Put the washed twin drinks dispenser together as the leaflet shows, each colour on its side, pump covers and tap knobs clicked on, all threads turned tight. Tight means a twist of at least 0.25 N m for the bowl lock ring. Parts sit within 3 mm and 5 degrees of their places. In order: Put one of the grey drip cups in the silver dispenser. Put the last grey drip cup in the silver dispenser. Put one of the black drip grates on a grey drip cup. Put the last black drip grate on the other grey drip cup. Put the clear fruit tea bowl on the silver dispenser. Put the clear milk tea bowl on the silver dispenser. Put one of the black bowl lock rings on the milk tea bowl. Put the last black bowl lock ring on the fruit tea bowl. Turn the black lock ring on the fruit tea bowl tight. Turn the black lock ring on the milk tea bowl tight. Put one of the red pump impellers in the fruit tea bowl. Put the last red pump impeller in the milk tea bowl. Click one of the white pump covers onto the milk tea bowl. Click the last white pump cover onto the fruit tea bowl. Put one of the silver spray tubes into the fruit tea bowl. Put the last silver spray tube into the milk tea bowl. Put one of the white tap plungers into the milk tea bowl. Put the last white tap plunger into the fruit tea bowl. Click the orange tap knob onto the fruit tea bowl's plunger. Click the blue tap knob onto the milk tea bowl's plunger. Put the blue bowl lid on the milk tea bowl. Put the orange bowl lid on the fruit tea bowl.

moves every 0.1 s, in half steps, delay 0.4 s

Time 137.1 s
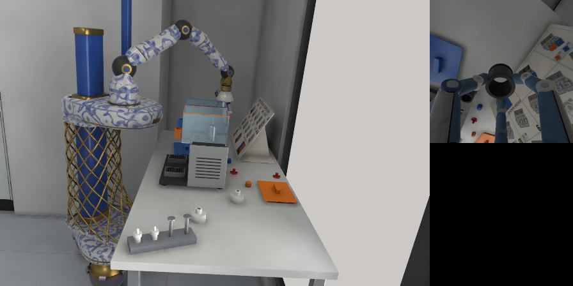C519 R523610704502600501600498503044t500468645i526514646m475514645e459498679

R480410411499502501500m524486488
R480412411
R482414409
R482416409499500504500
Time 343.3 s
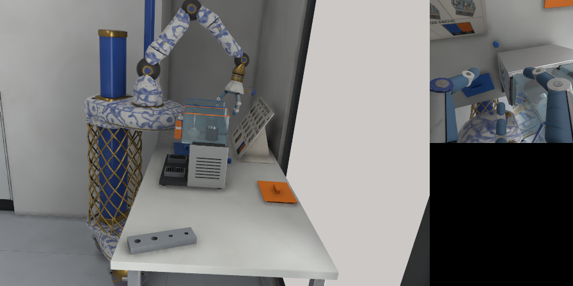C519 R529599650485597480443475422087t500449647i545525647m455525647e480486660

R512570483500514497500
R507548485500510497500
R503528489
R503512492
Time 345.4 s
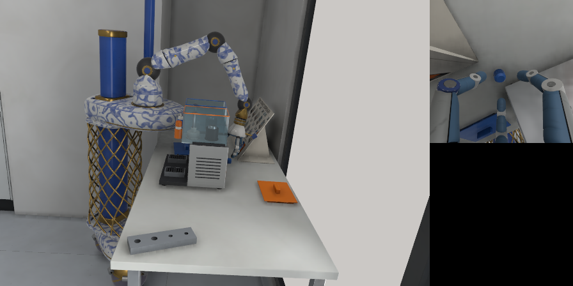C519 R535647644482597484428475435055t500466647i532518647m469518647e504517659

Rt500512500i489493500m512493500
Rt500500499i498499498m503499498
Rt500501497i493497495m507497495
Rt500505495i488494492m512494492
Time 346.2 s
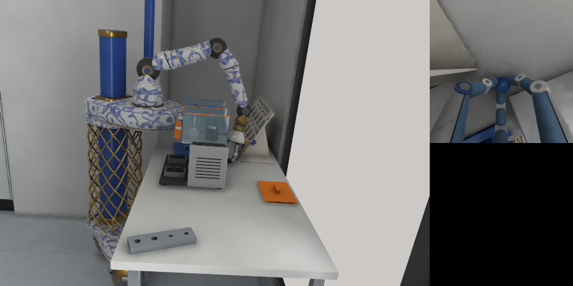C519 R534652644482597484428476435021t500484645i518509646m483508646e505521660

Rm513495494
hold
hold
R500496500
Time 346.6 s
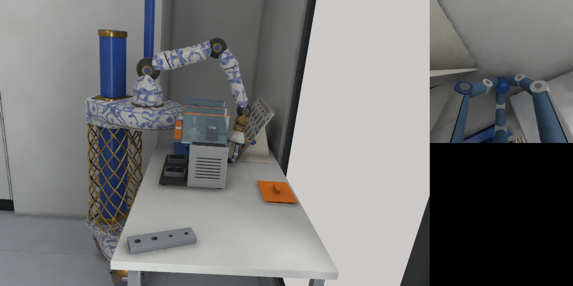C519 R534652644482597484428476435020t500485645i518508646m483508646e505521660

R500492500
R500482500500498500500e494484491
R500470503500494500500
R497450508500486500500
R497434517501474501500
R495422524501460501500
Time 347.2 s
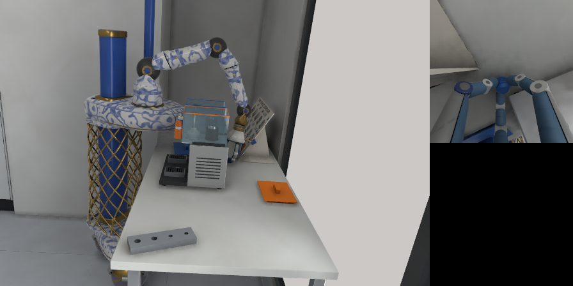C519 R535651644482597484428476435020t500485645i518508646m483508646e505519659

R492418530501448501500
R492420532499440501500
R491424531499438501500
R491430531500438503500
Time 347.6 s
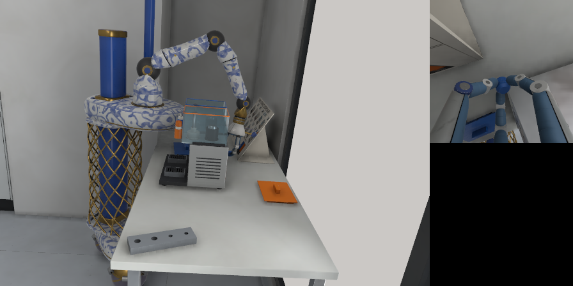C519 R534639646485597481439476424020t500485645i518508646m483508646e499508661

R490434530500438503500
R490434527500438503500
R491434528500438503500i486496494m514496494
R490436527500438500500
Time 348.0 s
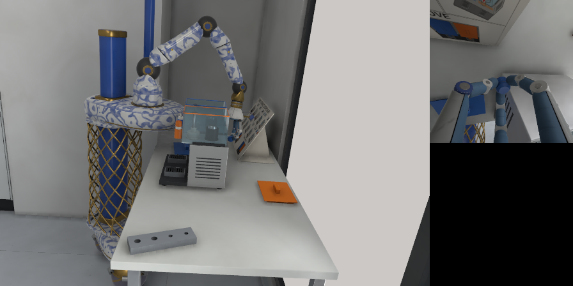C519 R532622653495597476478476405020t500485645i518508646m483508646e487493664

R490436527500438500500
R490434527499438501500
R491436525500438503500
R491436525500438503500
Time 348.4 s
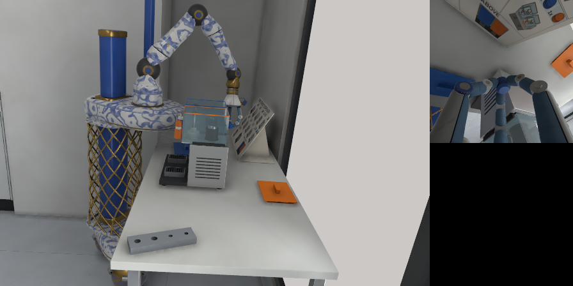C519 R531607659505597475524475406020t500485645i518509646m483508646e475483663

R490434524500438500500
R491434525500436500500
R491436525500436500500
R493438524500438500500
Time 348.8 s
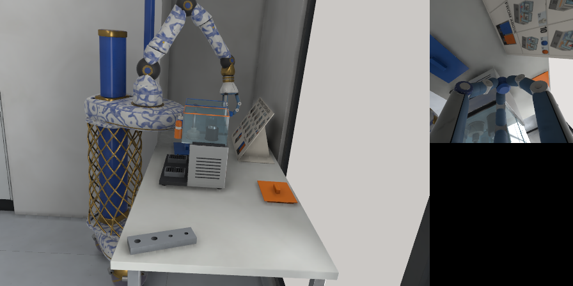C519 R529593665516597480565474428020t500485645i517509646m483508646e462475659

R491438522501440501500
R491446520501448501500
R494456517500458500500
R498472510500472500500
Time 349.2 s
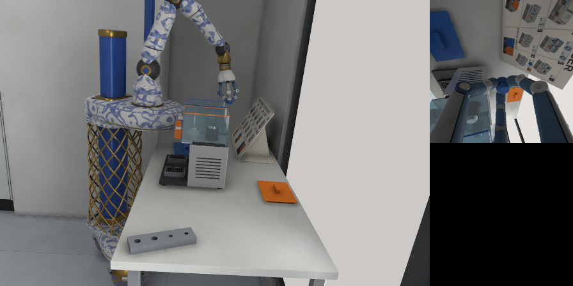C519 R527579671524596489590473466020t500485645i517509646m483508646e448470657

R499486504500484500500
R500494503
hold
R500500500
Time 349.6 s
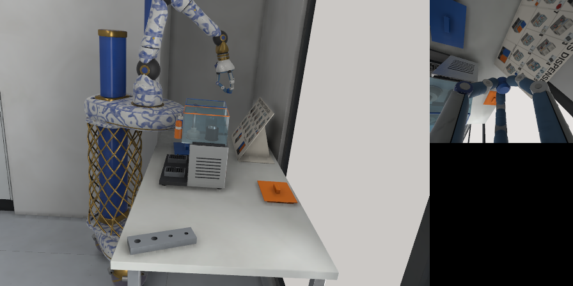C519 R525568675526596498596473500020t500485645i517509646m483508646e440468657

hold
hold
hold
B499498500
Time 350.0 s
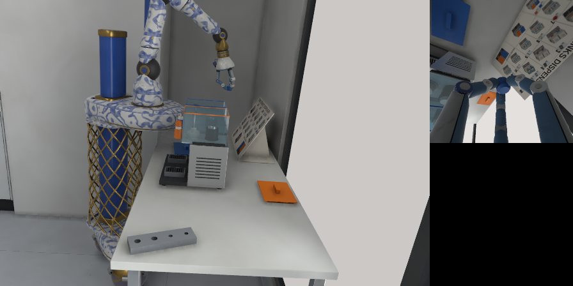C519 R525567676526596499596474504020t500485645i517509646m483508646e439468658

B498494500
Rt500505498m515497494 B496487500
B494480500
B492473500
Rm515496493 B491467501
B489462501
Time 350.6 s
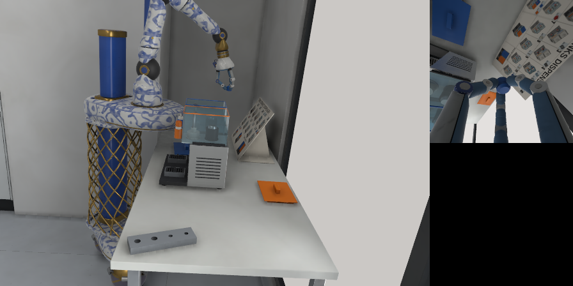C519 R524567674526596499596474504020t500485645i517509646m483509646e437468656

B488458500
B486454500
Ri485496493 B486452501
B485451501
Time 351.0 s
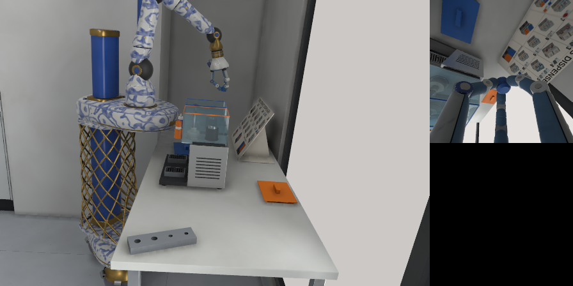C519 R514567665526596499596474504020t500485645i518509646m483509646e427468645

B485450500
B485451500
Rm515495493 B486452500
B487455500
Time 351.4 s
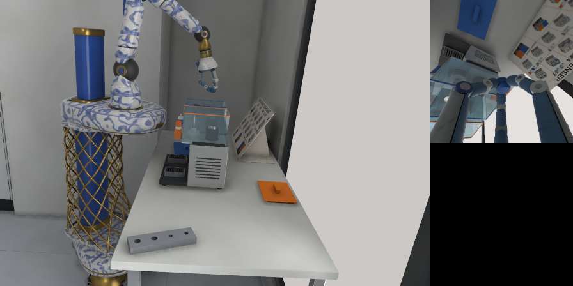C519 R499567650526596499596474504020t500485645i518509646m483509646e412468630

B488458501
B489463501
B490468500
B492474500
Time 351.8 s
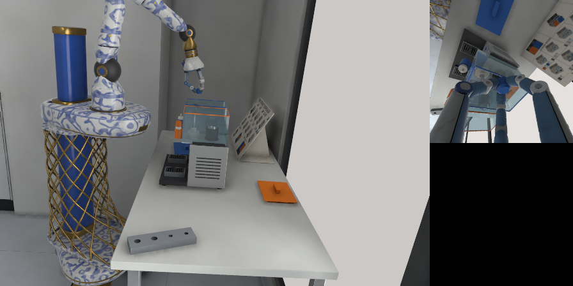C519 R484567635526596499596474504020t500485645i517509646m483509646e397468615

B495481500
B497487500
hold
hold
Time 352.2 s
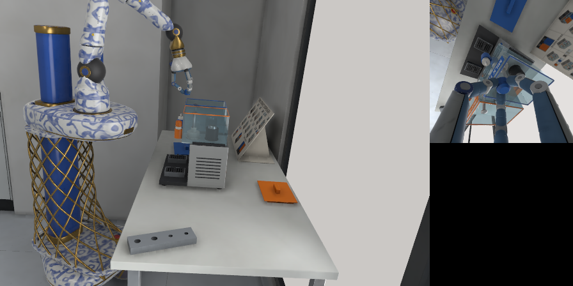C519 R472567623527596499596474504020t500485645i517509646m483509646e386468604

hold
hold
hold
R497504500
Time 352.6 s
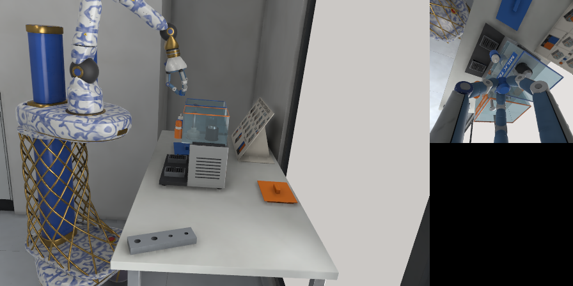C519 R469567619527596499596473504020t500485645i517509646m483509646e384468601

R496512501
R490524501
R484536501500502500500
R487550504
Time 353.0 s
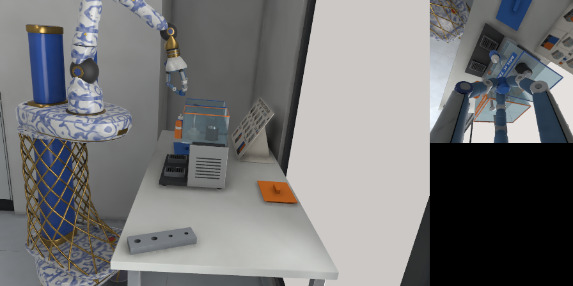C519 R469567620526596499596474504020t500485645i517509646m483509646e384468601

R493556507
R501550507
R506538506
R507522504
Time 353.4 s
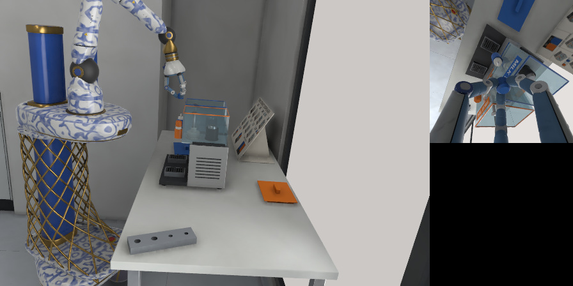C519 R467573620526596499596474504020t500485645i517509646m483509646e387469601

R506512503500502500500
hold
hold
hold
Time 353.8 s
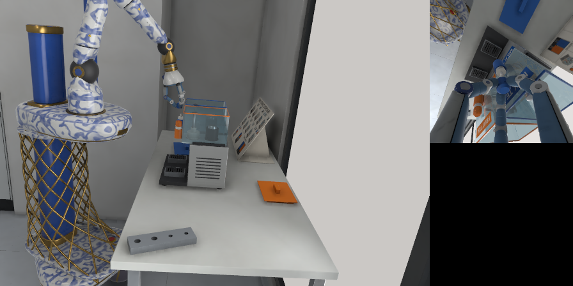C519 R468583622526597499596474504020t500485645i517509646m483509646e394470601

hold
hold
R503506500
R504512499
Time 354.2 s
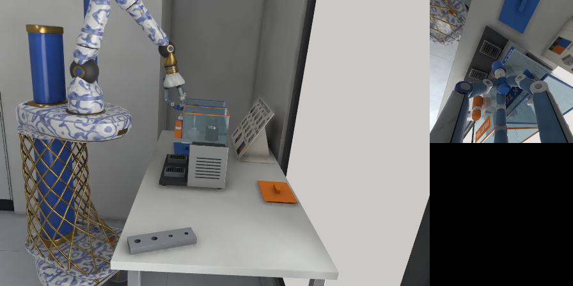C519 R468584622526596499596474503020t500485645i517509646m483509646e395470601

R506512500
R504512499
R503512500
R501510499t500504498
R503506497
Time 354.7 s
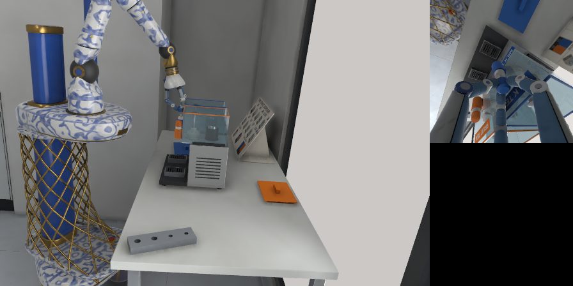C519 R469586622526597499596474503020t500485645i517509646m483509646e397471601

R503504497
R501504499i485496494
R499506501
hold
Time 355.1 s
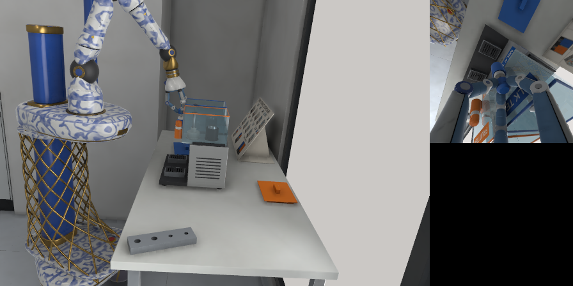C519 R470589621526596499596474503020t500485645i517509646m483509646e399472601

hold
Ri485496493
hold
hold
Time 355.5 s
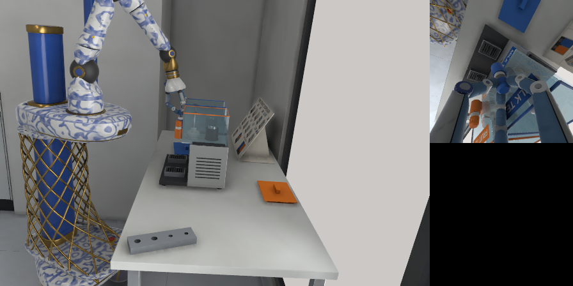C519 R470590622526596499596474503020t500485645i517509646m483509646e400472601

R500504500
R500508500
R500508500
R499506499
R499504499
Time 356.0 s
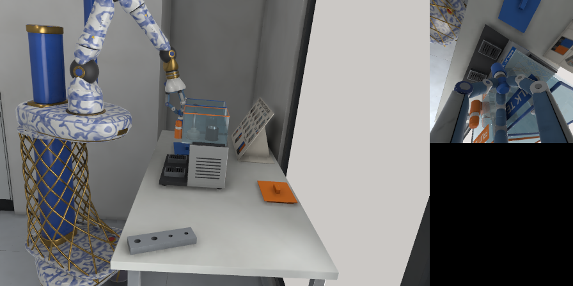C519 R470590622526596499596474503020t500485645i517509646m483509646e400472601

R500502500
hold
hold
Rt500503499i489497496m512497495
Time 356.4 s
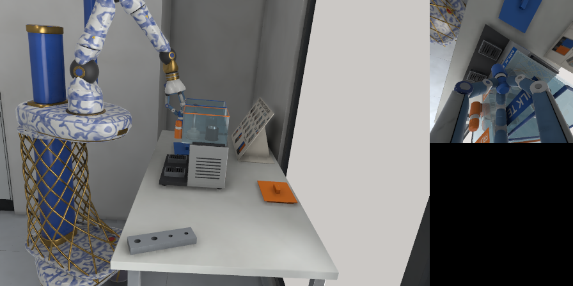C519 R470591621526596499596474503020t500485645i517509646m483509646e401472601

Rt500501500i496499499m504499499
Rt500499500i501500500m499500500
Rt500499500i501501500m499501500
Rt500498500i501501500m499501500
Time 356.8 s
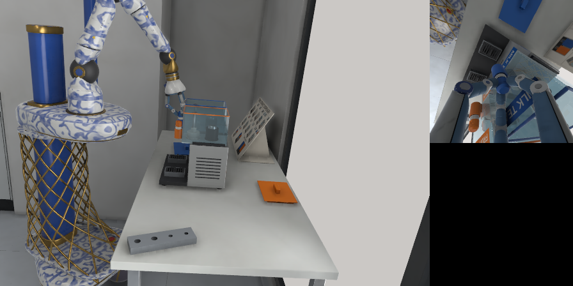C519 R470592621526596499596474503020t500485645i517509646m483509646e401473601

Rt500497500i502502500m499501500
Rt500497500i503502500m498502500
hold
Ri503503500m499501500
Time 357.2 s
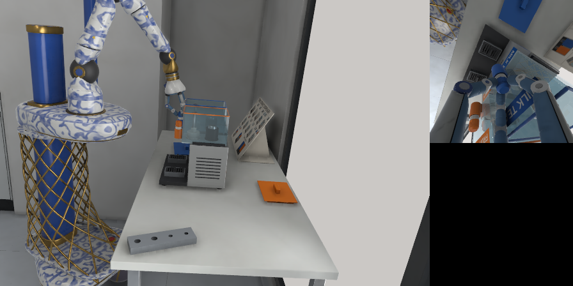C519 R470592622526596499596474503024t500483645i519510646m481510647e401473601

hold
R500498500i502503500
R500490500
R500482500
R501478499i501503500
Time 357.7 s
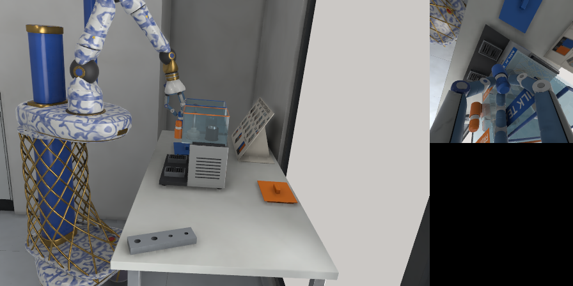C519 R470592621526596499596474503029t500481645i521511646m479511647e401473601

R503478500
R501486501
R501494501500500500500i500504501
hold
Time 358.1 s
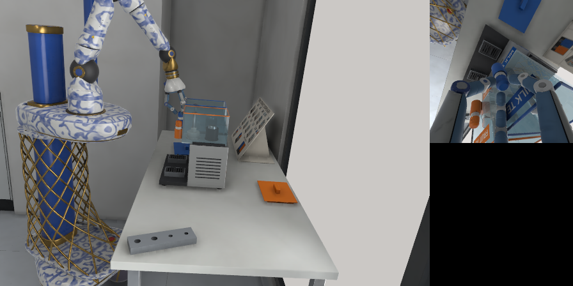C519 R469588621526596499596474503030t500481645i523511646m479511647e398472601

R501500499
Rt500500501i499503501m503499500
R503498500t500502501i497500501m505498500
R504496499501500501500t500502501i496500500
R504494499503500503500t500503501i495499500m505498500
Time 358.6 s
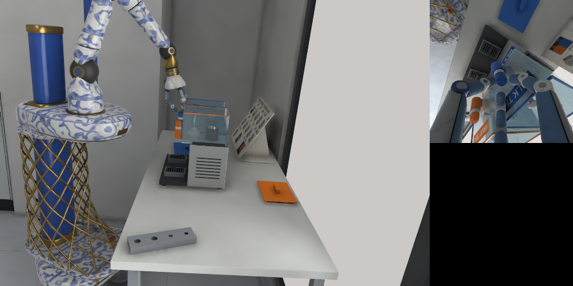C519 R469587622526596499596474503030t500481645i523511646m479511647e397471601

R501494499t500504500i495499500m505498500
R501494499501500501500t500505500i496500500m504498500
R501496499501500501500t500505500i496499500m505497500
R501496499501500501500t500505500i496499500m504497500
Rt500505500i496499500m505497500
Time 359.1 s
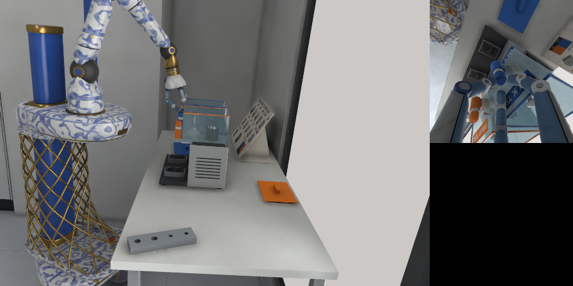C519 R470586621525597500597475503021t500483647i519509646m485509647e397471600

R500502500t500505500i496498500m505497500
R500506500501500501500t500505500i496498500m505497500
R500508500t500504500i496498500m505497499
R500508500i496498500
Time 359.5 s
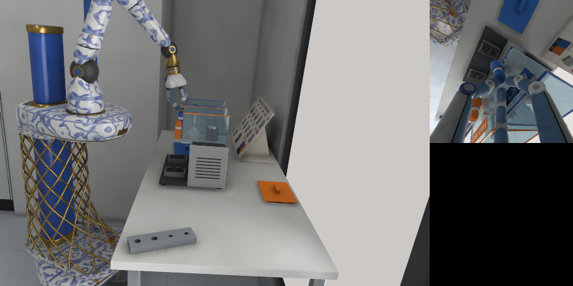C519 R470585621525597501597475503010t500489647i514508646m490506647e397471600

R499512501i496498500
R499516501i496498500m503497499
R500522500i495497500
R501528499t500506496i491494494m510492493
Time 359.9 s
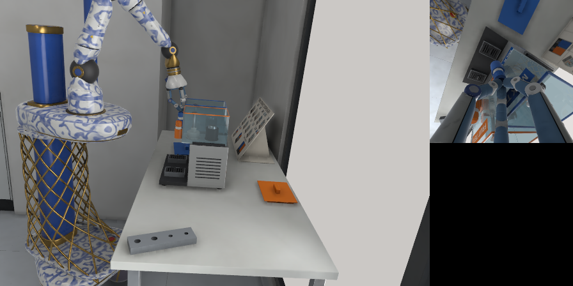C519 R470586621524597501597476503001t500493647i510506647m493505648e398471600

R501530499t500518488i476486481m525483480
R501534499t500514492i481488486m520486486
Rt500509496i487492492m513489492
Rt500504499i493495496m508492496
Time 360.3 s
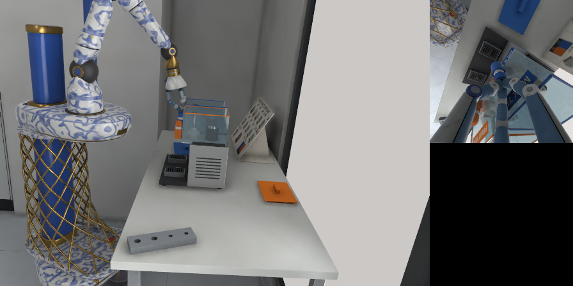C519 R470587621525597501597475503000t500496646i508505648m494506648e399472600

hold
hold
R501520499
R501510499
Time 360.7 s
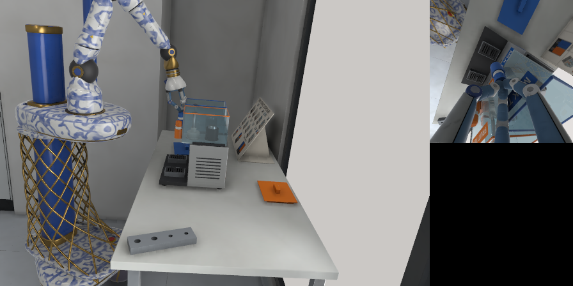C519 R470587622526597501597474503000t500498645i508506647m495507646e399472600

R501496499
R501480499t500504498i491493495m509491495
R501458499t500506496i490493494m511490493
R500444500t500508496i489493494m512490492
R500442500t500509495i488493493m513490491
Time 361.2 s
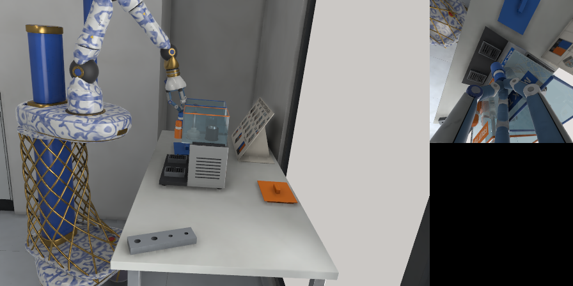C519 R470587622525597501597475503000t500497646i508506647m495507647e398472600

R501448499t500510494i487493492m514490490
R500460500t500511494i486492491m515489490
R500472500t500512494i485491491m516488489
R500486500t500510495i488493492m513490491
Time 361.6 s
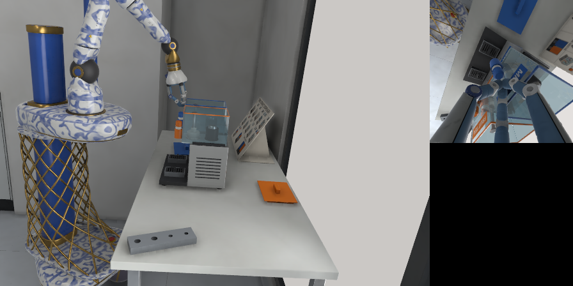C519 R470578621524597501597476503000t500495646i508504647m495505647e391470600

Rt500503499i496498498m505495497
Rt500503498
Rt500503498m505496497
hold
